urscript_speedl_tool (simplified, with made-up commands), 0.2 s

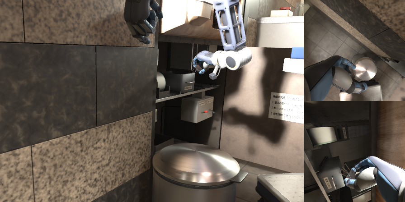R 201 81 1117, -13 63 77, -64 -64 41, 13, tips 15 22 104, 14 57 105, 5 38 52, -9 36 47. L -1 -42 580, 48 48 74, 40 -87 30, 31, tips 12 -9 104, 12 -70 105, 5 -37 62, -9 -34 55. Camera 680, 1 20 98, 100 -3 0

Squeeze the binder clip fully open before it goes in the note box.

right: speedl(in_tool([-0.082, -0.007, 0.052, 0.21, -0.38, -0.18]), a=5)
right: rq_move(254)
right: set_thumb([0.000, 0.000, 0.000])
right: set_index([0.000, 0.000, 0.000])
right: set_middle([0.000, 0.000, 0.000])
right: set_ring([0.000, 0.000, 0.000])
left: speedl(in_tool([0.000, 0.000, 0.000, 0.00, 0.00, 0.00]), a=5)
left: rq_move(155)
left: set_thumb([0.000, 0.000, 0.000])
left: set_index([0.000, 0.000, 0.000])
left: set_middle([0.000, 0.000, 0.000])
left: set_ring([0.000, 0.000, 0.000])
